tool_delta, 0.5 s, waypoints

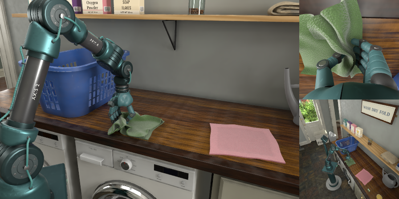R -123 477 996, -2 100 1, -93 -2 37, 19, tips 0 -19 141, 35 13 145, 12 18 146, -12 18 146, -35 15 145. Camera 1418, 0 35 94, 100 0 0

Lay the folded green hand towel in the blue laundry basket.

R500495471500501500481t500516494i500493498m500486496r500488496l500491497
